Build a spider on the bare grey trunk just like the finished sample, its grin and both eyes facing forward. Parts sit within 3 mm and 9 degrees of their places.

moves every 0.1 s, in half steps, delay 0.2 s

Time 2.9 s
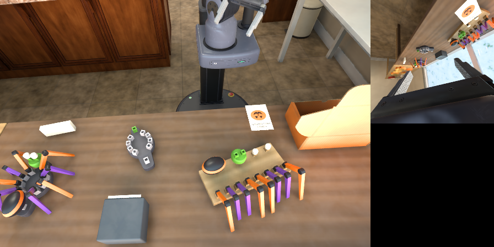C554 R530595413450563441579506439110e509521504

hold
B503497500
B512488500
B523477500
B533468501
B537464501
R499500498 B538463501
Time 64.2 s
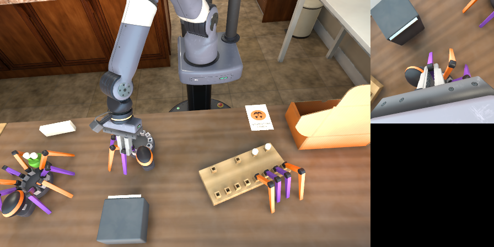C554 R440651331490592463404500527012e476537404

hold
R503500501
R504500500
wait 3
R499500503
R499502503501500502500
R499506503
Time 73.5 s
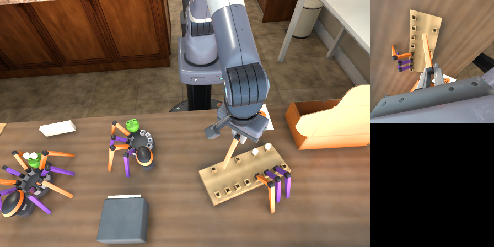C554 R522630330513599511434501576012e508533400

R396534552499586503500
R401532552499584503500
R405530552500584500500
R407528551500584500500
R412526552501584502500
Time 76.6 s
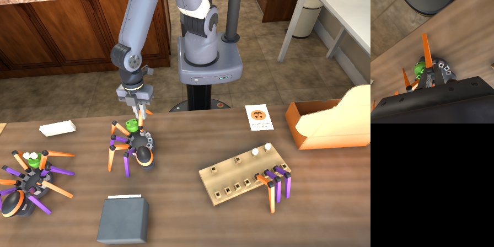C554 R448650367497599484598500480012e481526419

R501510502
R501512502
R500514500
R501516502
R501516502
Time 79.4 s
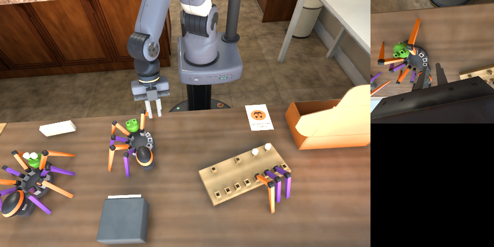C554 R466640359498596473593512534020e492521426

R599510457495410527500
R598514455499410530500
R599514457501410530500
R599514457505410529500
R599514457507412528500
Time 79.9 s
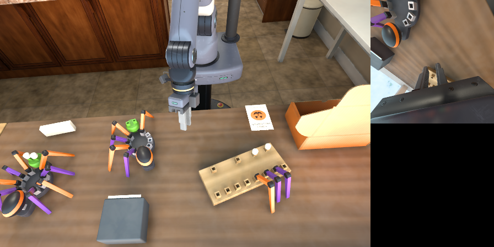C554 R495643346499594467523532592020e503523418

R598514455511412528500
R598512455515410526500
R596510456518410523500
R599508457521408521500
R597508458524408517500
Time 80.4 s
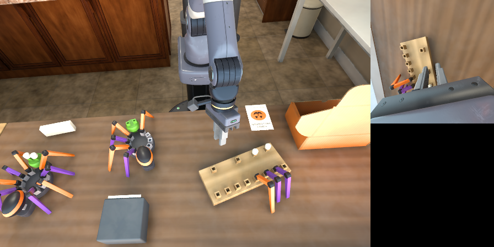C554 R522646334498597476440518578020e515530405

R597506458527408514500
R595506458531408509500
R593504457534410506500
R580502464531422500500
R566498471527436496500
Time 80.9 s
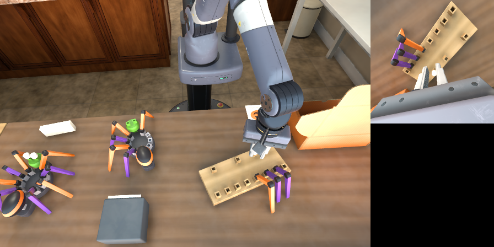C554 R546648323495600496401496514020e527543392

R542496482518458496500
R522498490510476497500
R507498497504490498500
R502498499502498499500
hold
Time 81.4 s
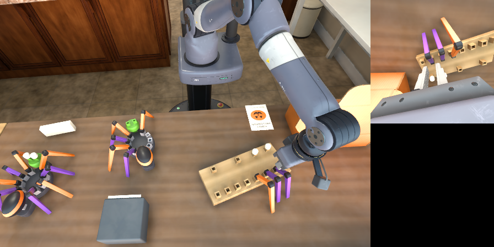C554 R562649316493599516407499463020e536561381

hold
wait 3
R496496502
hold
R496498502
hold
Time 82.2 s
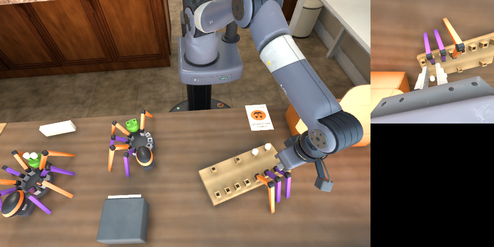C554 R562649316493598516407500463020e536561381

hold
R498506501
R498518501
R498530501
R499536503
R499536503
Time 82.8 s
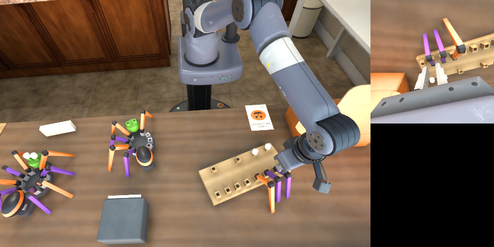C554 R562651316493598516407500463020e536562380

R499530503
R496524502
R496514502499500498480
R498506501
hold
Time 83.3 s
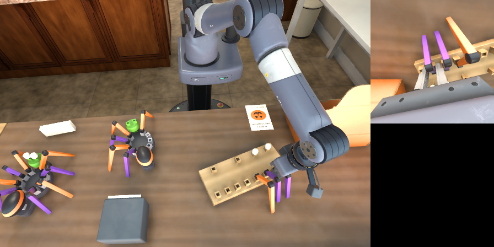C554 R562660316494598516407500463018e537566378

hold
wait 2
R498478501
R497458504
R493448508500496500500
R485450519500490500500
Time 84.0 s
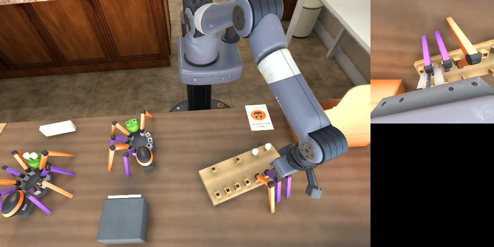C554 R562658316494599516407500463012e536564379

R467452534500480500500
R449454551500470500500
R432460566500460500500
R419468577500450500500
R412480576500446500500
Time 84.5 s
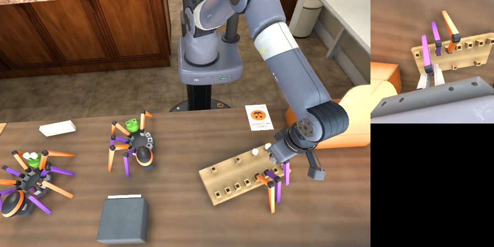C554 R555646323492599515414500450012e533552386

R408490571500446500500
R404500568500446500500
R403506562500448500500
R400510555500446500500
R401514548500446500500
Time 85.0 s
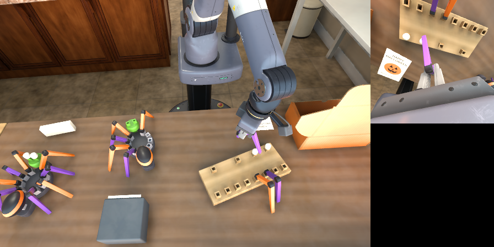C554 R529643344486599508452500412012e519531404

R397518543500446500500
R395520540500446500500
R391518532498446501500
R389518527498446501500
R385518520501446502500
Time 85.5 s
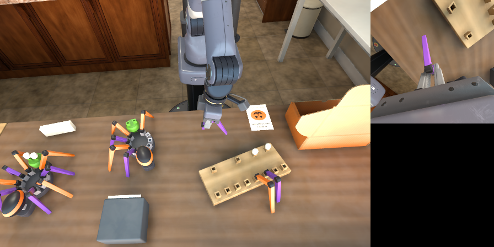C554 R505647354485599501495500400012e509526411

R384518514501446502500
R386516508500446500500
R388512503500448500500
R398510496500456500500
R413510495500464500500
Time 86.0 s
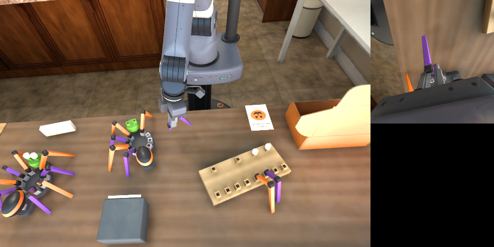C554 R471652360487599493549500413012e492527412

R443508496499476503500
R470506497499486503500
R489504496
R497504499500498500500
hold
